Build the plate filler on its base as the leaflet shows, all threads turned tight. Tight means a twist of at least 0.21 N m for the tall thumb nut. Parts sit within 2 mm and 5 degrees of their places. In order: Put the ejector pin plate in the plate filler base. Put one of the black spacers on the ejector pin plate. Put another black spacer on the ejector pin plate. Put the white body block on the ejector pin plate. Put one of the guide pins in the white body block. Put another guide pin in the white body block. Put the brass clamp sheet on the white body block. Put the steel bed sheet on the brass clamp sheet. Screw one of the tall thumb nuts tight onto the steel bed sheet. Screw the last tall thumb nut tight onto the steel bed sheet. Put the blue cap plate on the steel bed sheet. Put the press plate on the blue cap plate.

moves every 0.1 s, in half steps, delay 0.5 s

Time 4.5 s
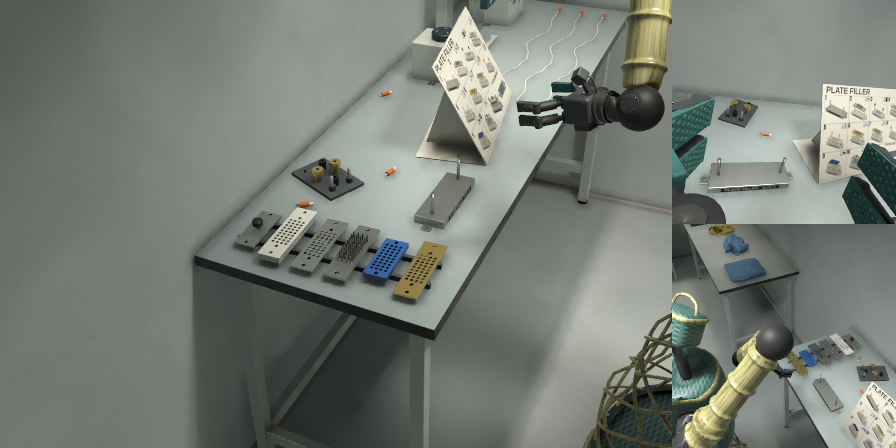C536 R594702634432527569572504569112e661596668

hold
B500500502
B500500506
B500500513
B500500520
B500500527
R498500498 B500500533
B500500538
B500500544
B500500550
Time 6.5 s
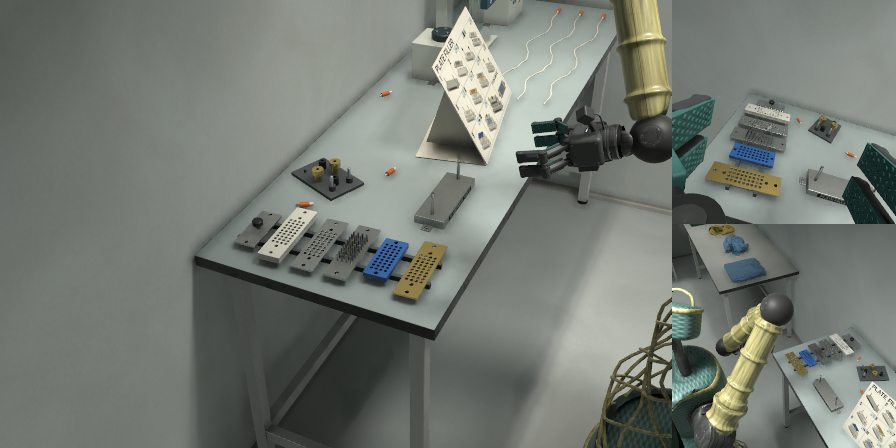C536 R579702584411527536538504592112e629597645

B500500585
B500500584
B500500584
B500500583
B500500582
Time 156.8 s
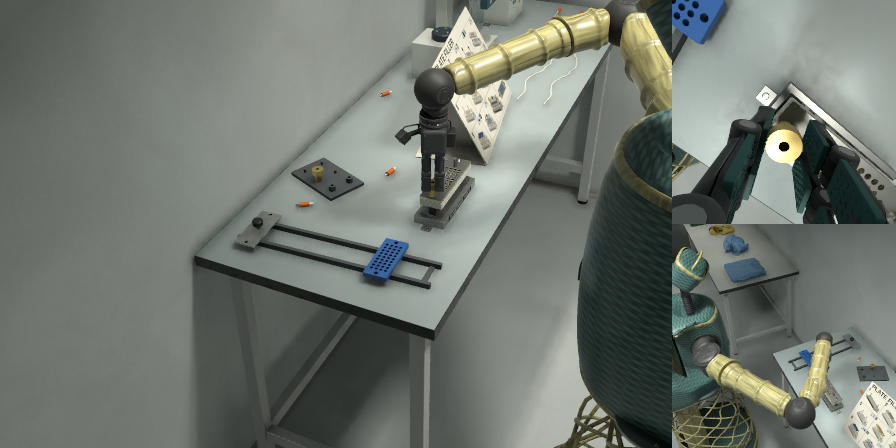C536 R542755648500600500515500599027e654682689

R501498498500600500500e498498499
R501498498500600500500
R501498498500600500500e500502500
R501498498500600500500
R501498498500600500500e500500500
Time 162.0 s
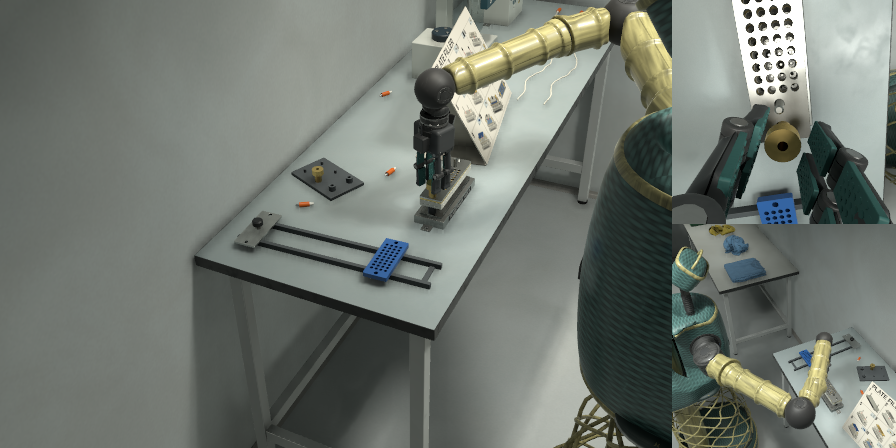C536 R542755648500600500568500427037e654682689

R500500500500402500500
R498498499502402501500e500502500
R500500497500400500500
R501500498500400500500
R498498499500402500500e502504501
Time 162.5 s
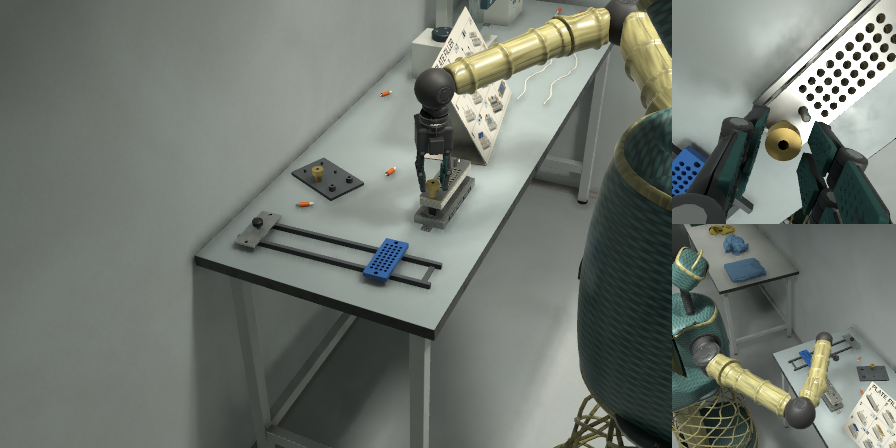C536 R542755648500600500599500513037e654682689

R498498499500408500500
R500500500500422500478
R501500498500476500500
R500498497500538500500e502506501
R498498499500576500500
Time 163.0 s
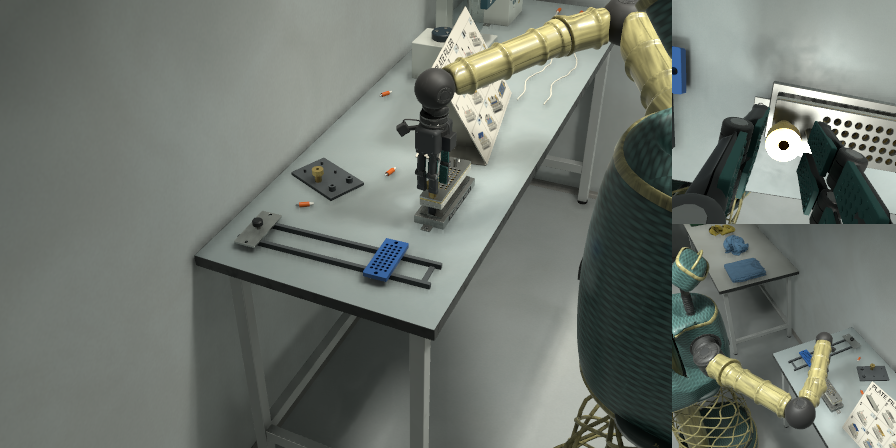C536 R542755648500600500549500587037e654682689

R498498499500592500500
R498498499500598500500
R500498500500598500500e498500499
R500498500500598500500
R500498500500598500500e500504500
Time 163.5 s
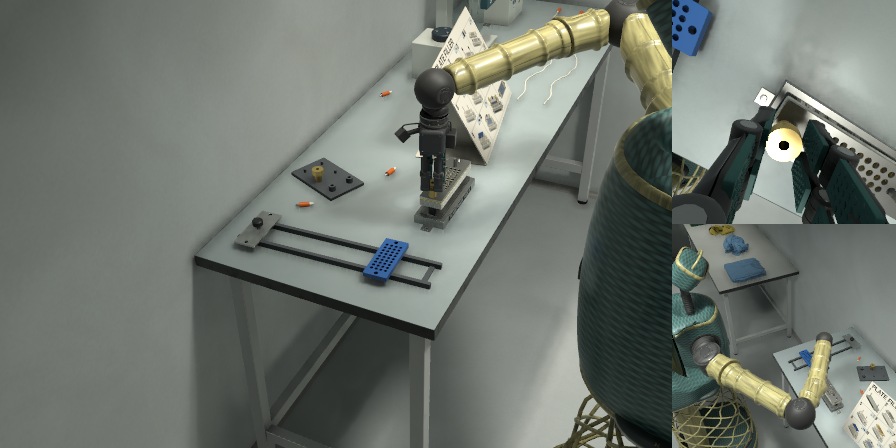C536 R542755648500600500530500595027e654683689

R500498500500598500500
R500498500500598500500
R500498500500598500500e498498499
R500498500500598500500
R500498500500598500500e500502500
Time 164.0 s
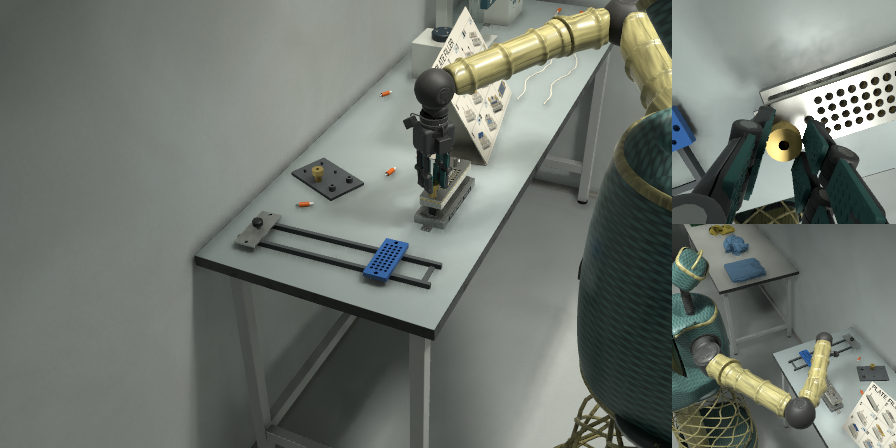C536 R542755648500600500597500526027e654683689

R500498500501598498500
R500498500501598498500
R500498500500598500500e498498499
R500498500500598500500
R501498498500596500500e500502500
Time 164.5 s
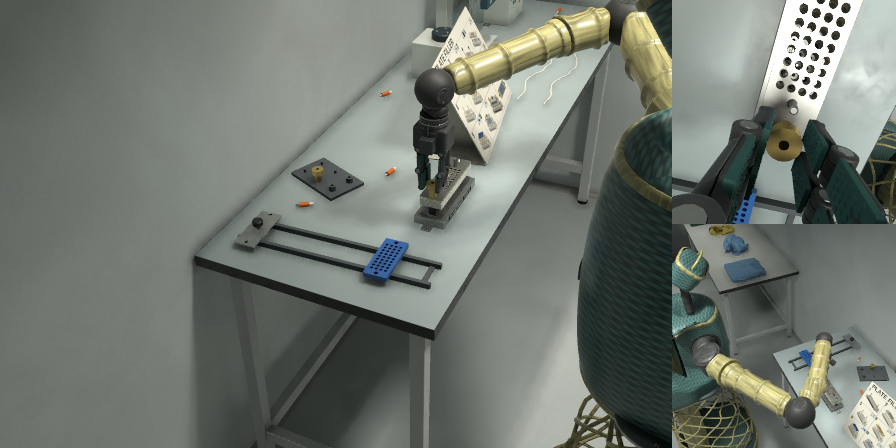C536 R542755648499600500584500446027e654682689

R501498498500596500500
R501498498500596500500e500502500
R501498498500580500500
R501498498500556500500
R501498498500542500500
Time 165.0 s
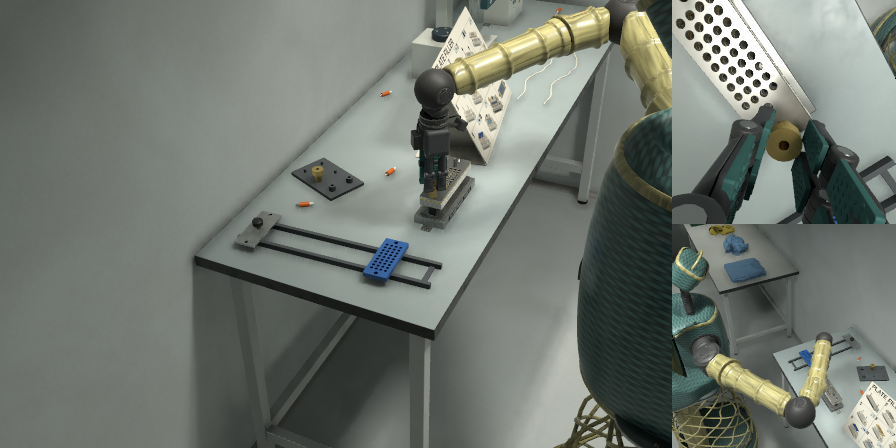C536 R542755648499600500508500400027e654682689

R501498498500540500500
R501496498500540500500
R501496498500540500500e500504500
R501496498500540500500
R501496498500540500500
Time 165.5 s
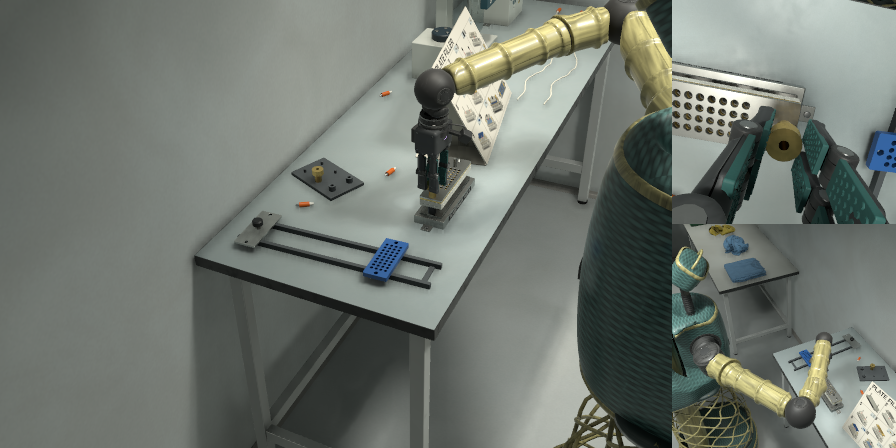C536 R542755648499600501437500422027e654681689

R501496498500540500500
R501496498500538500500
R501496498500538500500
R501496498500540500500e500506500
R501496498500540500500
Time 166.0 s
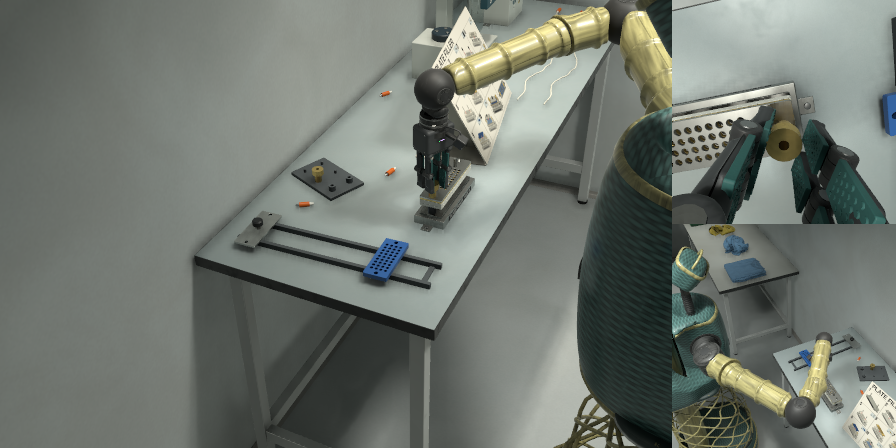C536 R542756648500600501415500448027e654682689

R501496498500540500500
R501496498500540500500
R501496498500540500500
R501496498500540500500
R501496498500540500500
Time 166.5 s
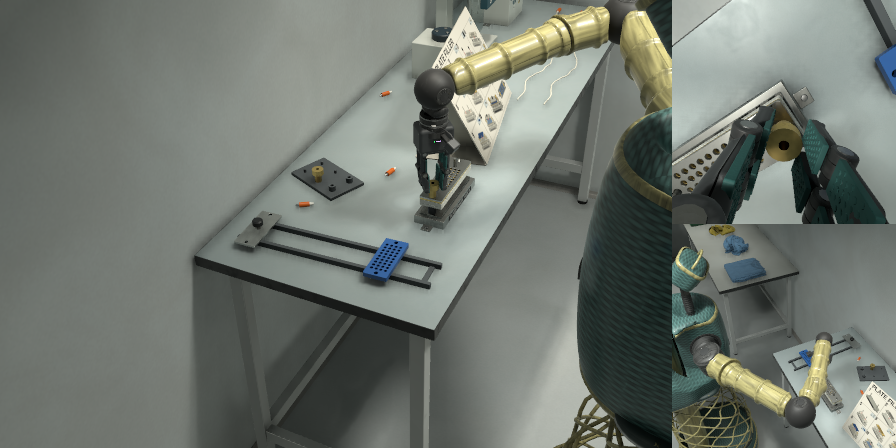C536 R542756648500600501401500483027e654681689

R501496498500540500500e500504500
R500496497500540500500
R500496497500532500500
R500496497500522500500
R500496497500516500500
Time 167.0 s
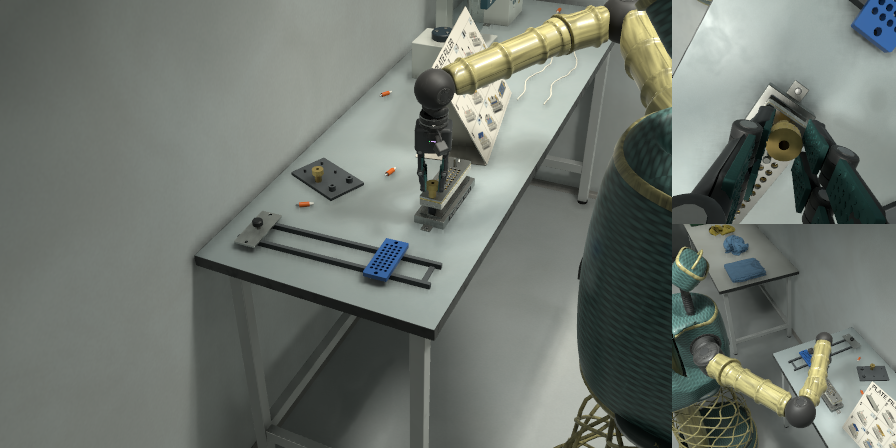C536 R542756648500600501402499520027e654681689

R501496498500514500500
R501496498500514500500
R501496498500516500500
R501498498500516500500
R501498498500516500500
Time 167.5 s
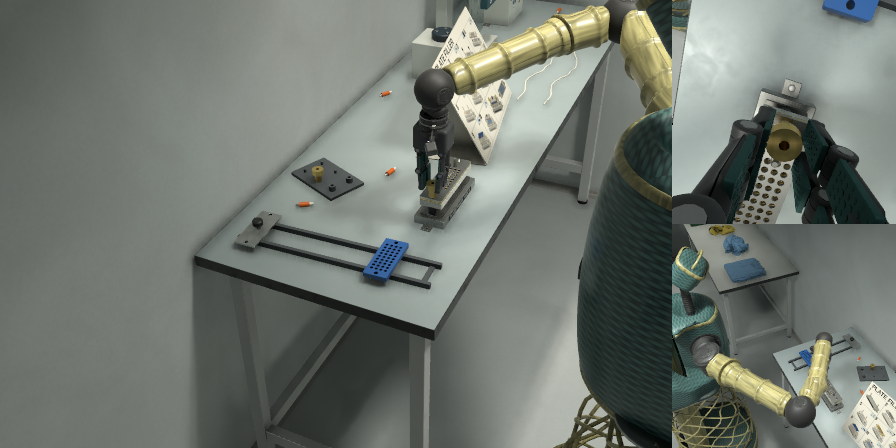C536 R542755648500600501411500546027e654681689

R501498498500516500500
R501498498500500500500
hold
hold
hold
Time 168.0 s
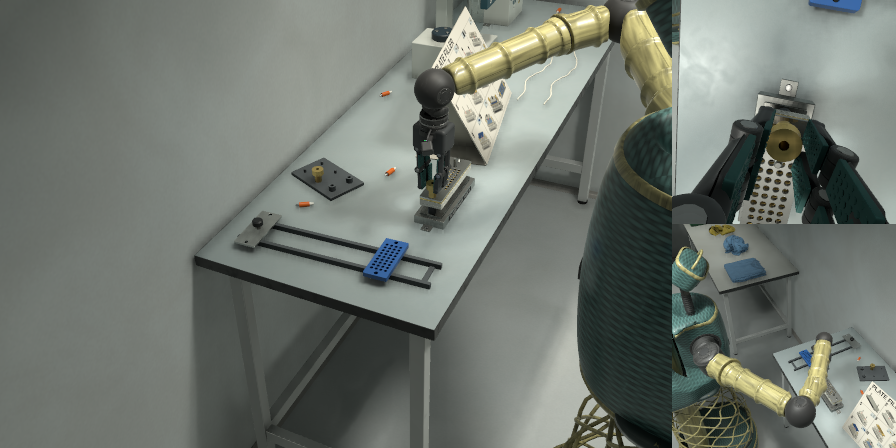C536 R542755648500600500418499557027e654681689

hold
R501498498500498500511
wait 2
R498500499
hold
R498488499
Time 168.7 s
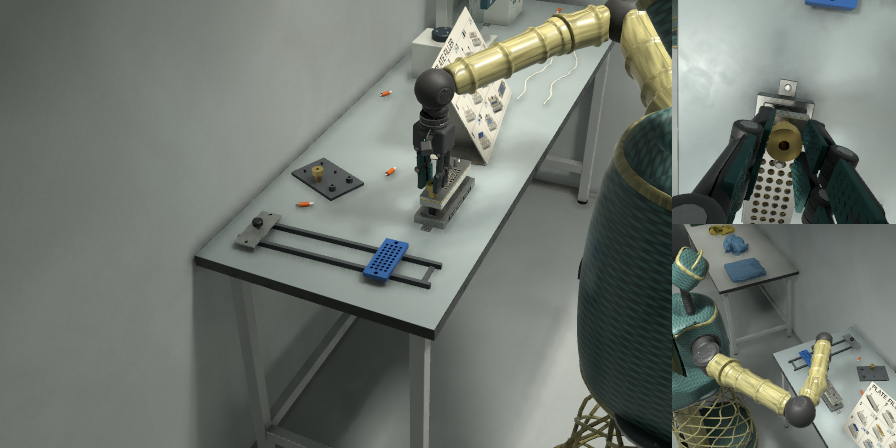C536 R542755648499600500419499558027e654680689

R498470499500498500500
R493458502504492501500
R489452507507486501500
R481456511510480503500
R476466514512472504500e490492500
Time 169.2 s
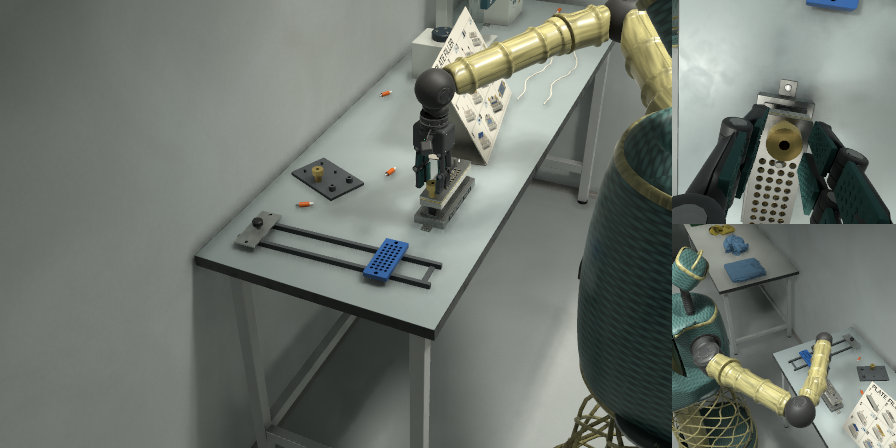C536 R542755648500600500418499558038e654680689

R474476517515468504500
R472484519516468505500
R471490518516466505500
R471494518516466505500
R472496519515466504500
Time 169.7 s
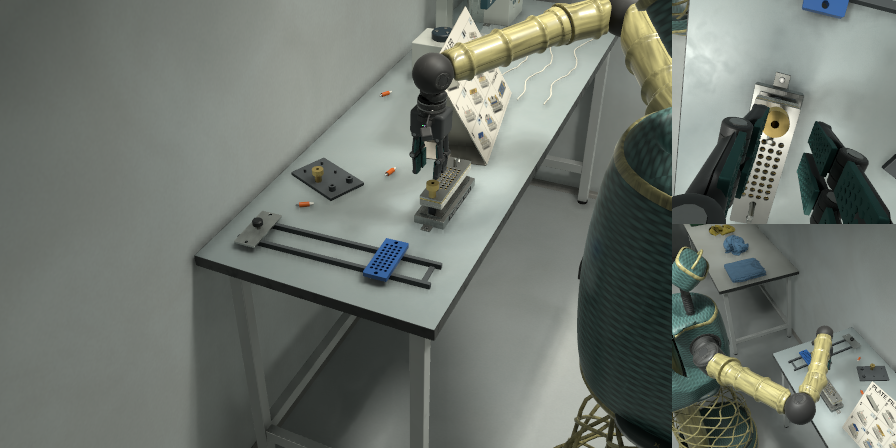C536 R539745649498600505413496549038e653676688

R472496519515466504500
R471496518515466507500e497504500
R472496516515468507500e497506500
R472496516516468505500e499504502
R471496518516466505500
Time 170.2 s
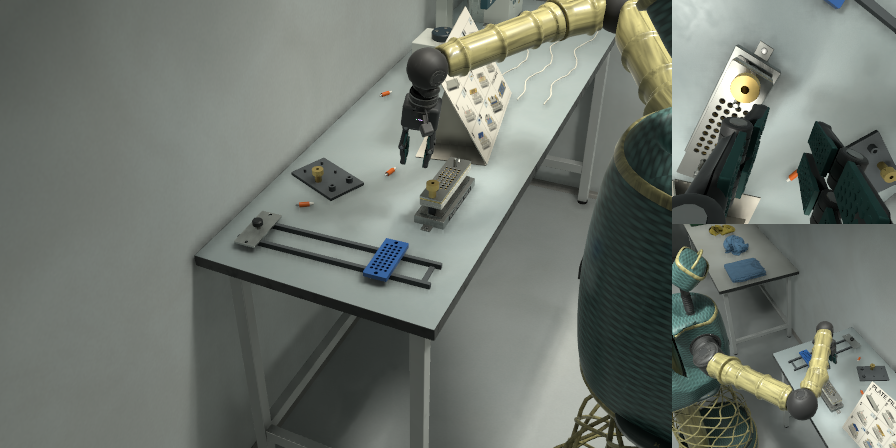C536 R532741655490598517403487518038e649674688

R471496518516466505500
R471496518515466507500
R468496518515466507500
R464496523516468505500
R458496528513472505500
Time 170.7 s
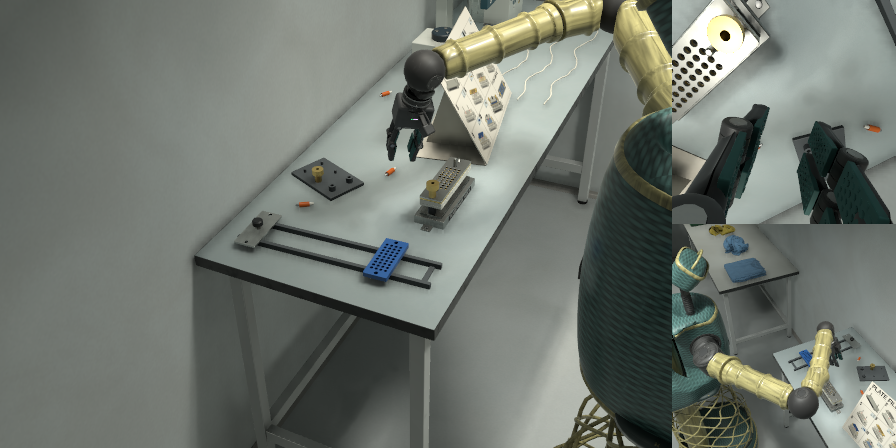C536 R524740660479594526403483485038e648674688

R451496530510476503500e484506500
R446500534507482501500
R439502539503486500500
R443504537499484494500
R454506530500478490500
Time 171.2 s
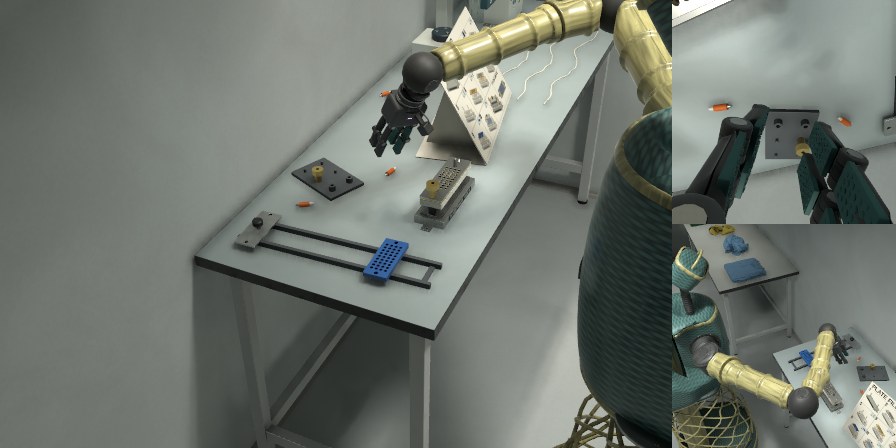C536 R515739666466589531414483452038e648674688

R460508525500472487500e464502497
R466510521500468484500
R470512519500466484500
R472512516500466484500
R473512515500466484500
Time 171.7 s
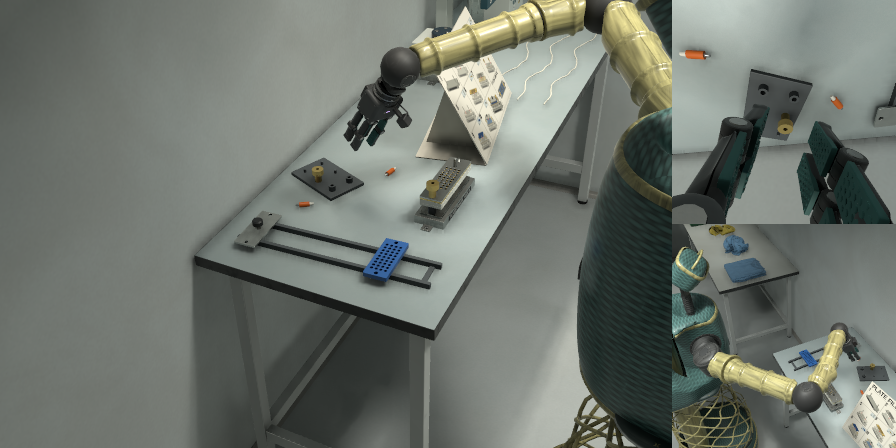C536 R501740676461588528424487437038e639673687

R475512516500468484500e462506493
R474512517501468486500e458508492
R474510517500466484500e456508491
R473510515500466484500
R472510516500466484500
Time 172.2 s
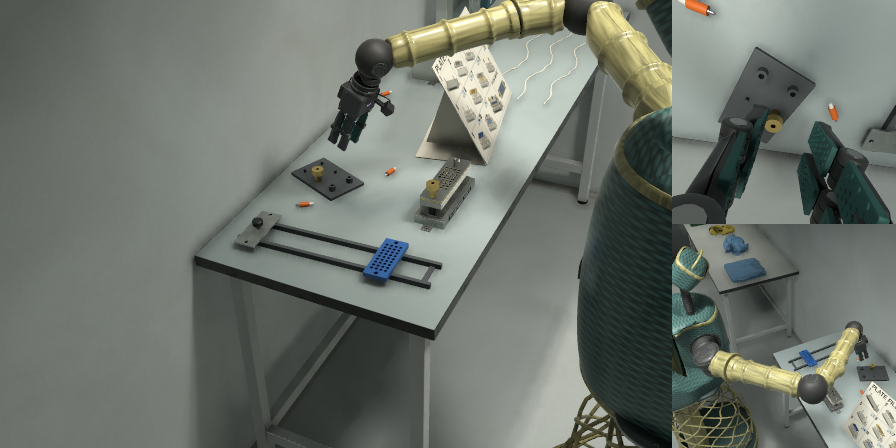C536 R491743682468593517445496417038e628673686

R472512516500466484500
R475514516500466484500
R475520516501468486500e445514482
R474524517501468486500e442518480
R475534516501470486500e440522479
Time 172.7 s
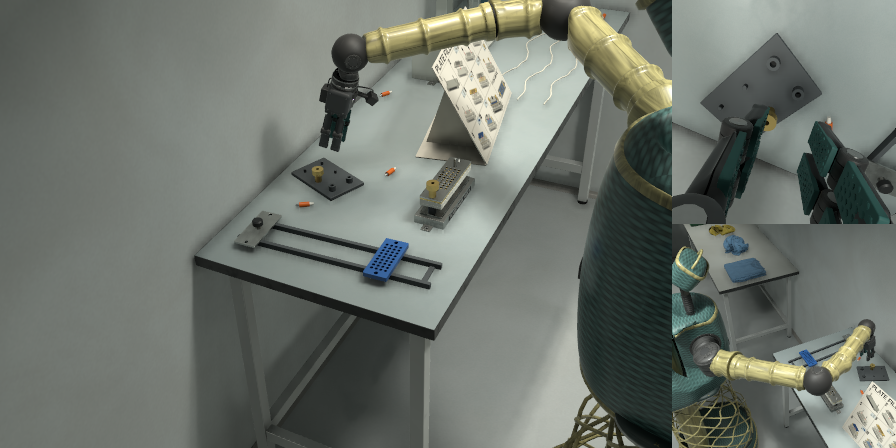C536 R484746687478597507473501404038e616675683

R477538513500472487500e448524479
R485544509500478490500e460526484
R491542508502486494500
R495534503
R497522500500498500500
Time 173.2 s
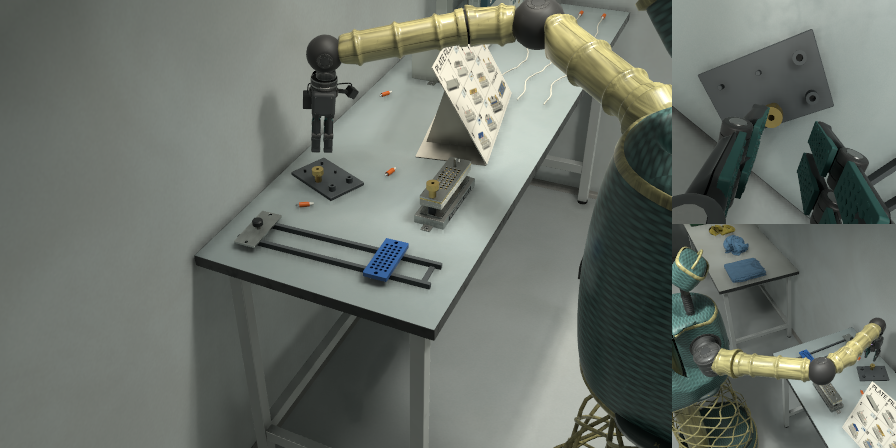C536 R477751691492600501505502400038e600678679

R500510497
hold
hold
R500498500
hold
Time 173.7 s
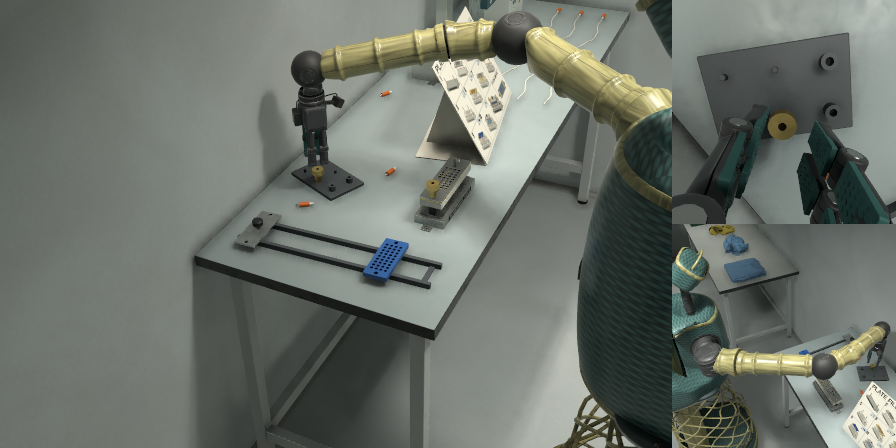C536 R473762694500600501522501403038e590684675

hold
R500512500
R502522501
R502528501
R500526500
R500520497
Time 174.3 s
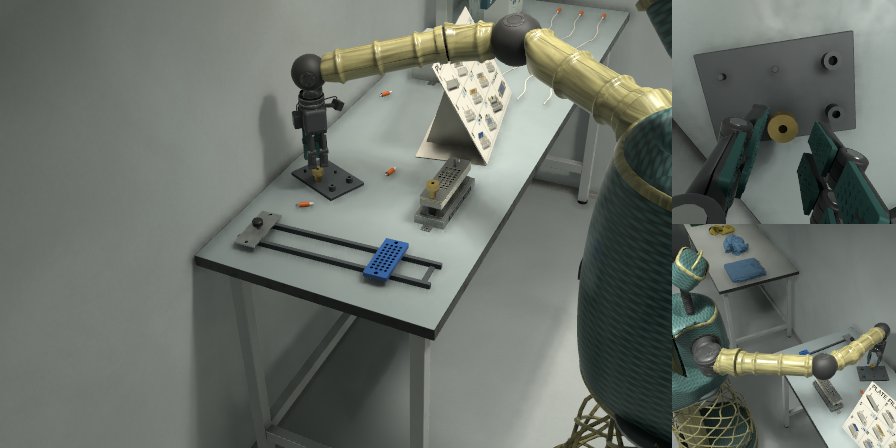C536 R473764694500600500523500403038e590684675

R500512497e502512501
hold
R500502500
hold
R501500498501502498480
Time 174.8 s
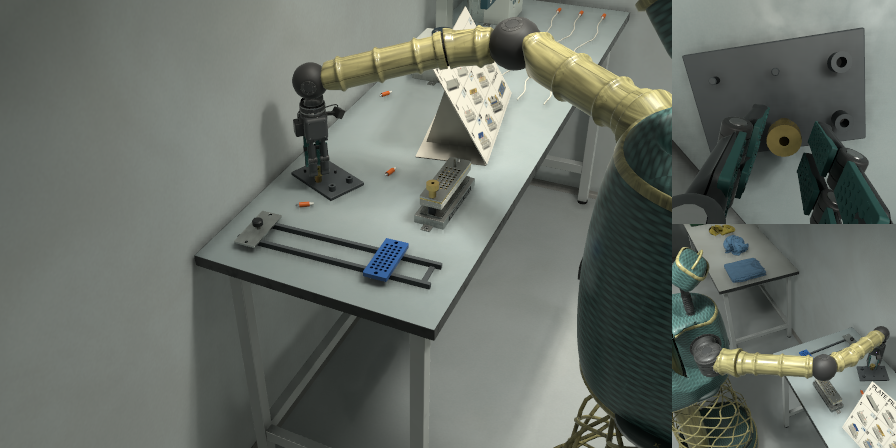C536 R473770695500600500523500403038e589687674

R501498498
R500498500500500500500
hold
hold
hold
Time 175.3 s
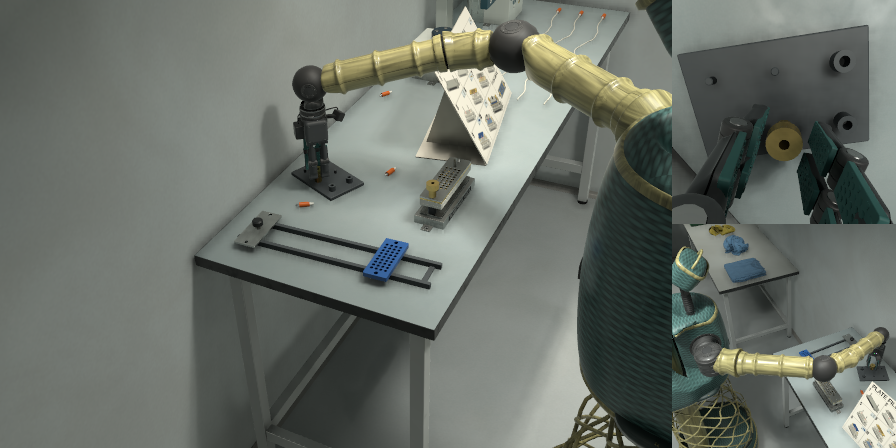C536 R473771695500600500523500403038e589688674

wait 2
R500482497
R500464497
R500448497
R501442498e509478502
R507438498500494500500e516478505
R514438498500488500500
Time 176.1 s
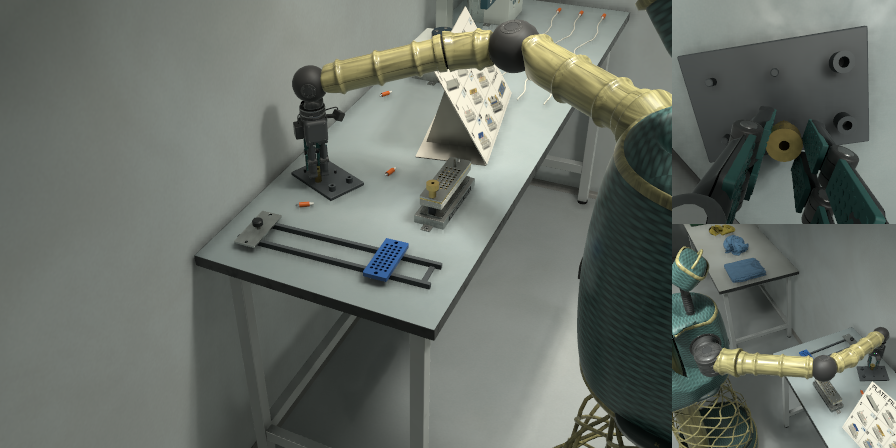C536 R473771695500600500522500402027e589688674

R525440497500478500500
R535450494500470500500
R541462494500466500500
R545472495500464497500e545492517
R545478495500462497500
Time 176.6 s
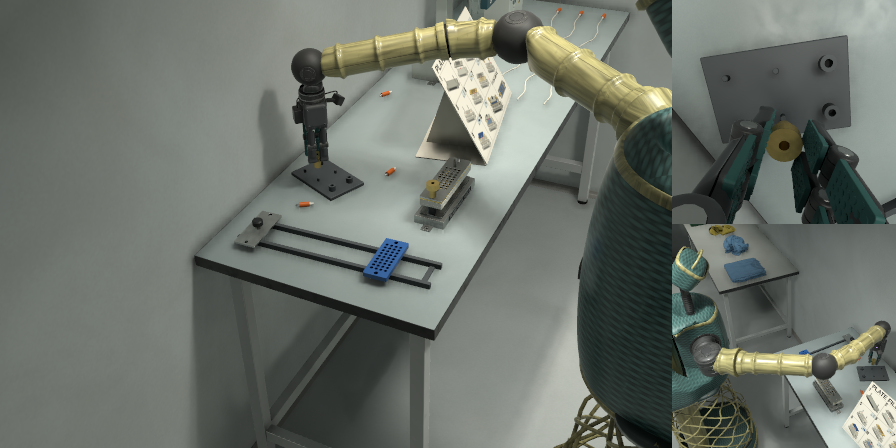C536 R474759694500600501524501403027e592682675

R545482495498462499500
R545482495500462500500
R546484493500462500500
R546484493498464499500e547502514
R545486495498464499500
